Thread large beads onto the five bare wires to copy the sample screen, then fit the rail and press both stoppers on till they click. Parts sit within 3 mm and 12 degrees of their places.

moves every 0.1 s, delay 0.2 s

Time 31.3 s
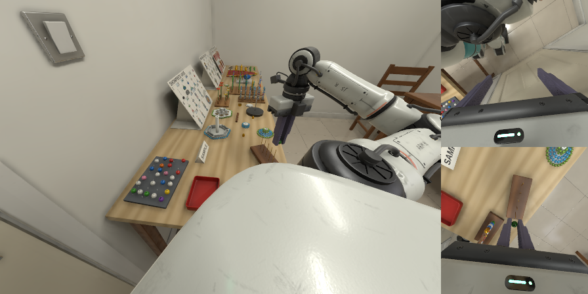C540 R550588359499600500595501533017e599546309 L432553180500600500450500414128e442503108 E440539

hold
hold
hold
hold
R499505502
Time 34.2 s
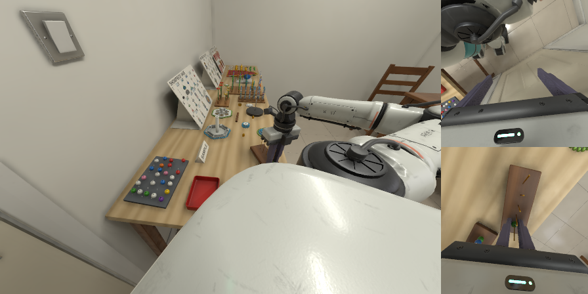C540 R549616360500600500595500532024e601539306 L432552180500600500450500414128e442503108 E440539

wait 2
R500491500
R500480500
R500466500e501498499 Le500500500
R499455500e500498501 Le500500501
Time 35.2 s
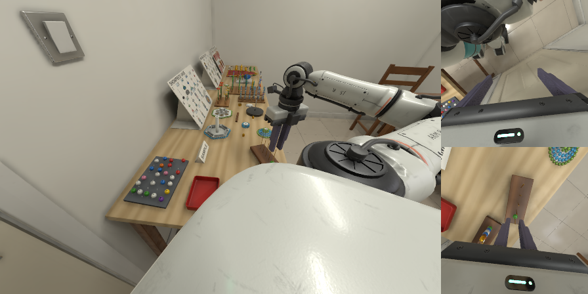C540 R548593360500600501595500532024e601538306 L432553180500600500450500414128e442503108 E440539

R448503503499502500500
R446508503500502500500
R446509502500502500500
R446508503500502500500
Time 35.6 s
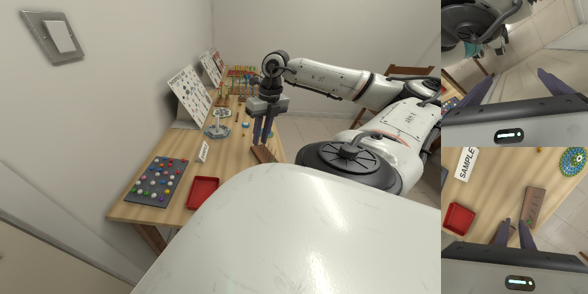C540 R529590361500600500595500530024e594533319 L432552180500600500450500414128e442503108 E440539

R446509503500502501500
R446509503500502501500
R446508503500502500500
R446508502500502500500
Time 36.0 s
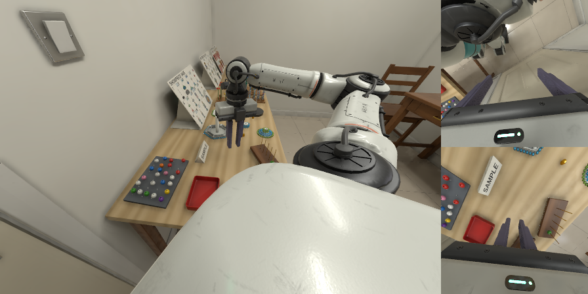C540 R505594362500600500596500527024e578535336 L432552180500600500450500414128e442503108 E440539

R446509503501502501500
R447509503501502501500e453508517
R447508503501502501500e452506513
R446508503501502501500e451506509
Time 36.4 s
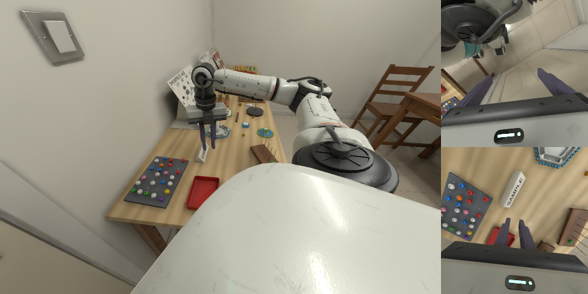C540 R480598364500600499597500524024e556541349 L432552180500600500450500414128e442503108 E440539

R446509503e447505506
R446509504501502501500
R446508504501502501500
R446508504501502501500
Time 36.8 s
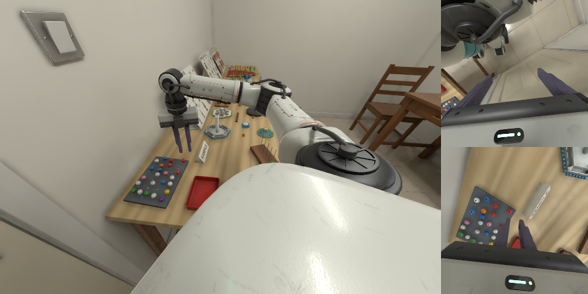C540 R456601365501600500598500521024e533543353 L432552180500600500450500414128e442503108 E440539

R447510504501502501500
R451512504501502501500
R464517503
R479519503
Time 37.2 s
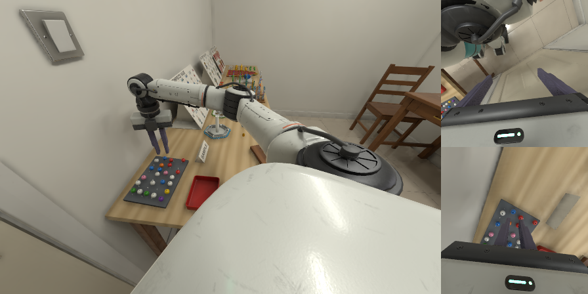C540 R433605366500600499598500518024e508545350 L432552180500600500450500414128e442503108 E440539

R491514503
R497508502
hold
hold
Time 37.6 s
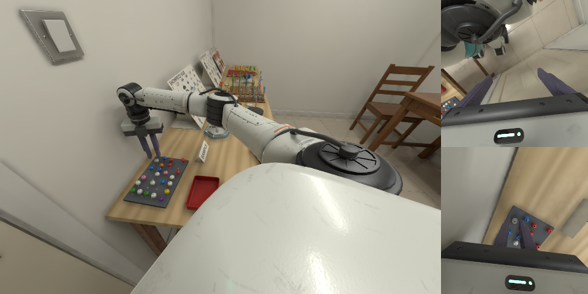C540 R424612367500600500599500517024e496547345 L432552180500600500450500414128e442503108 E440539

hold
hold
hold
R501504499
R502507498
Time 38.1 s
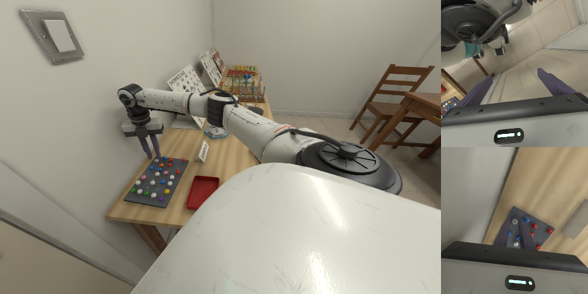C540 R424612367500600500599500517024e496547345 L432552180500600500450500414128e442503108 E440539

R502511498
R501512499
R501510500
R500507501
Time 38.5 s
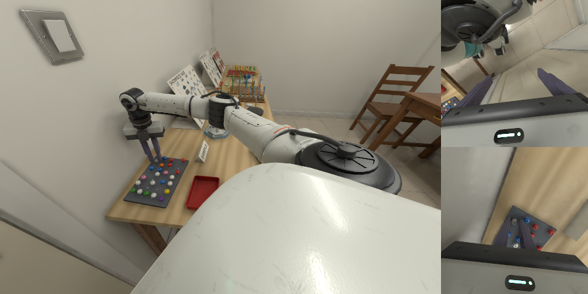C540 R425616366500600500599500517024e497549346 L432552180500600500450500414128e442503108 E440539

hold
R500501500
R500500499500500500491
hold
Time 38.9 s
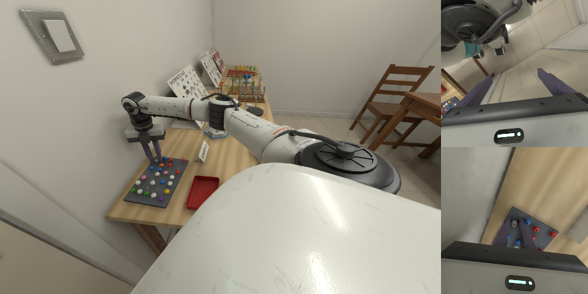C540 R425619366500600500598500517024e497550345 L432552180500600500450500414128e442503108 E440539

hold
hold
hold
R500500501500500500497
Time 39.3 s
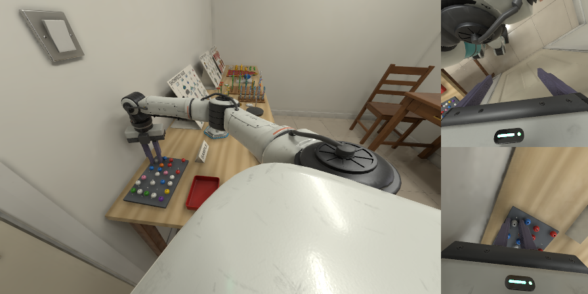C540 R425619366499600500598500517017e497550345 L432552180500600500450500414128e442503108 E440539

R500500500
hold
hold
hold
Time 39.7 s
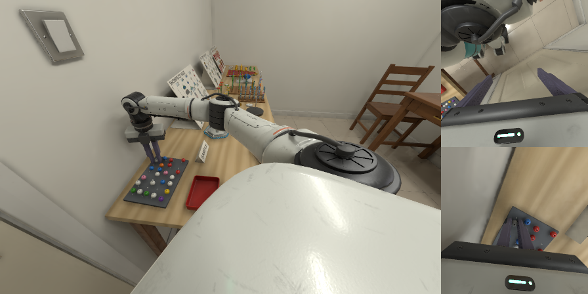C540 R425619366499600500598501517017e497550345 L432552180500600500450500414128e442503108 E440539

R500492500
R501482500
R507469500
R515461500
R530467500499499500500
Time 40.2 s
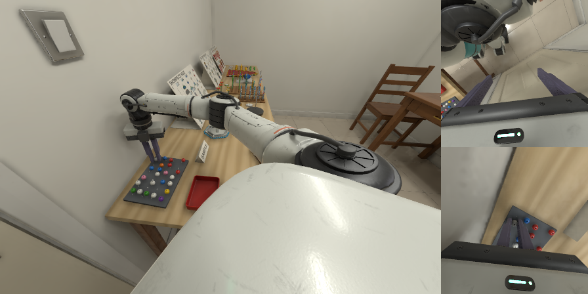C540 R425615366499600500599500517017e498548346 L432552180500600500450500414128e442503108 E440539

R543479499499498499500
R550488500500498499500
R552492499499498499500
R553494499499498499500
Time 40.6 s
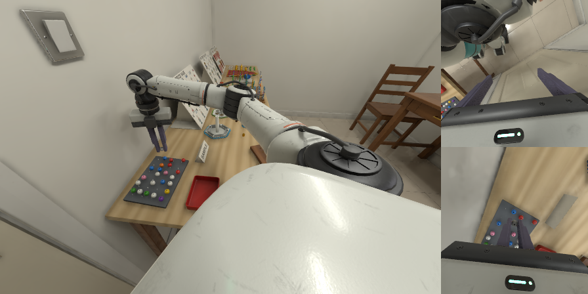C540 R438601366499600501598500519017e511544351 L432552180500600500450500414128e442503108 E440539

R553495499499498499500
R553494499499498500500
R553494499499498500500
R553494499499498499500
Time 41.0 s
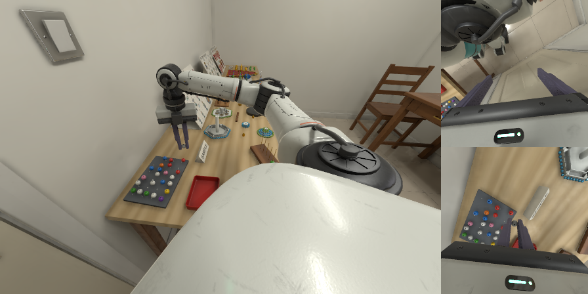C540 R461598366500600501598500521017e534543353 L432552180500600500450500414128e442503108 E440539

R552494499499498499500
R552494499499498499500
R553494499499498499500
R553493499499498499500
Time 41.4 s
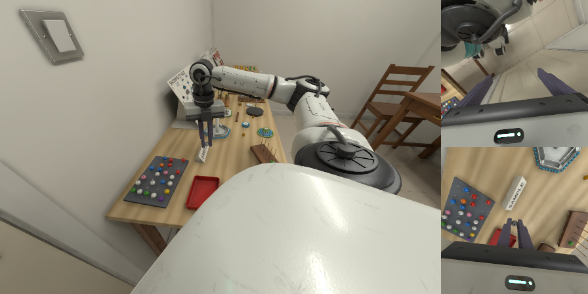C540 R484595365499600501597501524017e557540348 L432552180500600500450500414128e442503108 E440539

R552493500499498499500
R552493500500498500500e538494470
R552494499500498500500e535497468
R552494499e533498466
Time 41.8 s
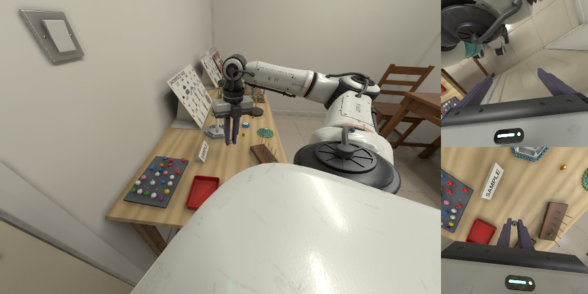C540 R508592365500600500596500527017e577535337 L432552180500600500450500414128e442503108 E440539

R552494500499498499500
R551495500499497499500
R548497499500498499500
R536504499
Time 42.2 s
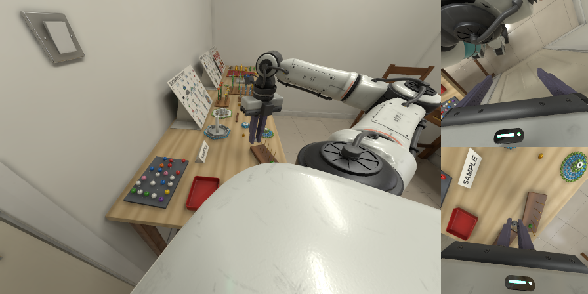C540 R531589365499600500595501530017e592535322 L432553180500600500450500414128e442503108 E440539

R523510500e509504484
R511510501
R503506500
R500503500
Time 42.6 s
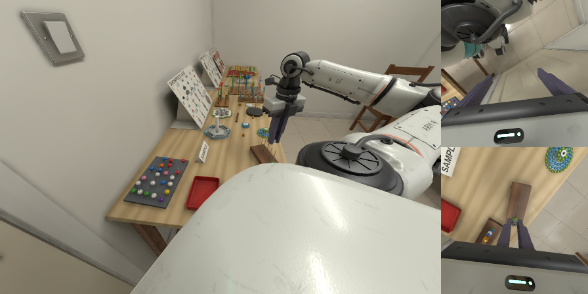C540 R548590365500600500595500532017e599534310 L432552180500600500450500414128e442503108 E440539

hold
hold
hold
hold
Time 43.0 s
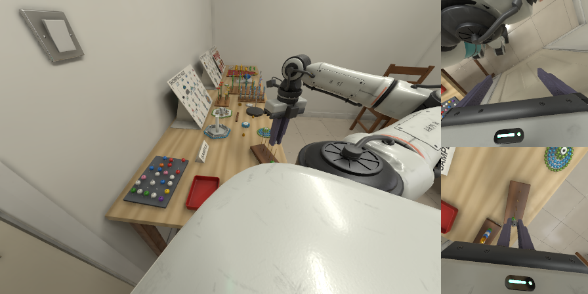C540 R548592365500600500595500532017e599534310 L432552180500600500450500414128e442503108 E440539

R499505502
R498510504
R499511503
R499511501
R500511500
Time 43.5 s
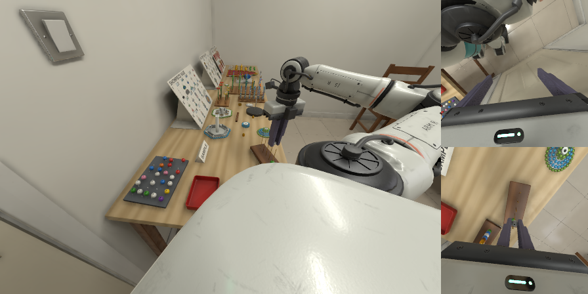C540 R548594365500600500595500532017e599534311 L432552180500600500450500414128e442503108 E440539

R500513500
R500520500
R500527500e500506501
R500529500
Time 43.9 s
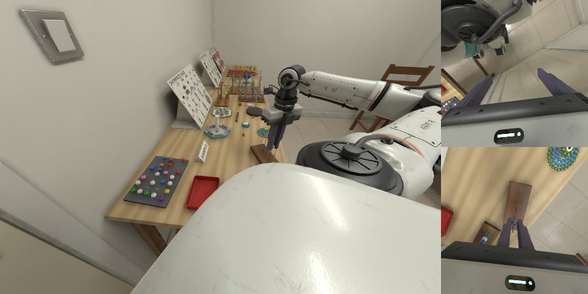C540 R548600366500600500595500532017e599534311 L432552180500600500450500414128e442503108 E440539

R500527500
R500520500
R500512500
R500505500
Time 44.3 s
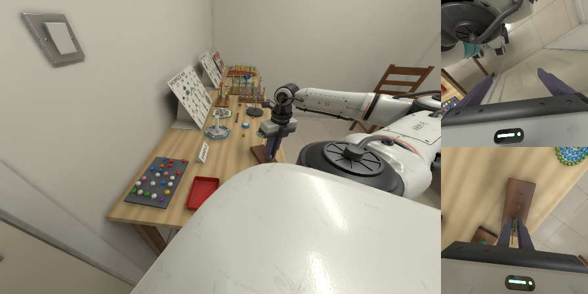C540 R548613366500600500595500532017e598537311 L432553180500600500450500414128e442504108 E440539

R500501500
R500500500
hold
hold
R500500500500500500507
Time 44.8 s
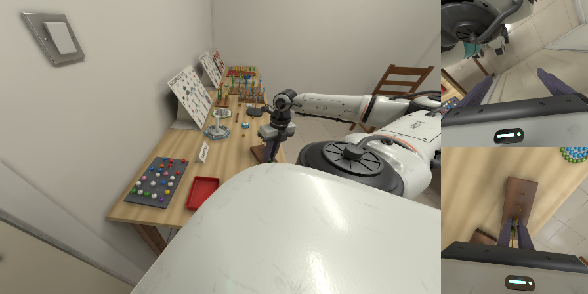C540 R548616366500600500595500532017e598536312 L432553180500600500450500414128e442503108 E440539

hold
hold
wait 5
R500492500
R500481500
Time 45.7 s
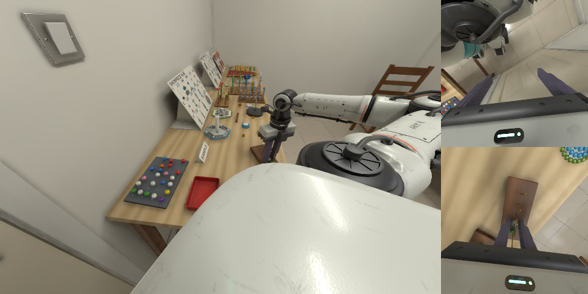C540 R548616366500600500595500532024e598536312 L432553180500600500450500414128e442503108 E440539

R500467500e502500496
R499457500e501499498
R498453499e498497503
R497456499e498496504
